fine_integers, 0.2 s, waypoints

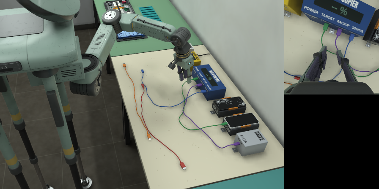R 711 42 98, 22 2 -98, 34 -94 5, 30. Base. Camera 225 -994 972, 18 73 -66, 97 -24 0
71090,4203,9798,30581,5435,3451,2980,0,0,0

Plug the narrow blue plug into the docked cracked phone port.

68883,7332,9698,29921,7548,4311,2979,11,0,0
